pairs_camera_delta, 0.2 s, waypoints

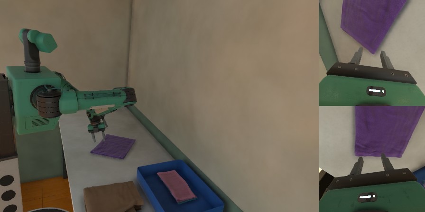R -422 239 1610, 11 94 32, 99 -14 8, 55. L -449 171 1817, 42 86 30, -90 43 3, 55. Base. Camera 889, 11 -94 -32

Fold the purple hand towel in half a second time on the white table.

R: position x=+18 y=+0 z=+2 rotation rx=+0.4 ry=-7.2 rz=-0.5 | L: position x=+5 y=+0 z=-11 rotation rx=-0.3 ry=-7.8 rz=+2.5 | base forward=+0 left=+0 turn_left=+0.0
